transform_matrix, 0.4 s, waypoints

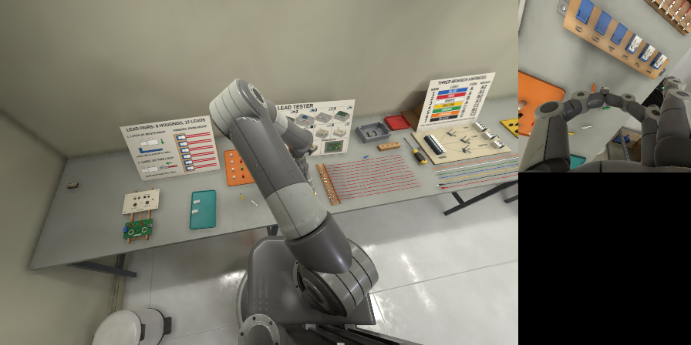R 514 -2 105, -6 -4 -100, -80 -60 7, 0, tips 0 -13 158, 30 106 171, 0 10 160, -30 97 176. Base. Camera 9 157 987, 53 0 -85, 1 -100 0
matrix: 0.601 -0.797 -0.058 0.514 -0.799 -0.600 -0.040 -0.002 -0.002 0.070 -0.998 0.105; gripper: 0.000; thumb: 0.000 -0.013 0.158; index: 0.030 0.106 0.171; middle: 0.000 0.010 0.160; ring: -0.030 0.097 0.176
base: 0.000 0.000 0.000

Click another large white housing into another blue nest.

matrix: 0.244 -0.968 -0.065 0.546 -0.970 -0.244 -0.014 -0.093 -0.002 0.066 -0.998 0.073; thumb: 0.000 -0.006 0.154; middle: 0.000 -0.002 0.153; ring: -0.030 0.098 0.176
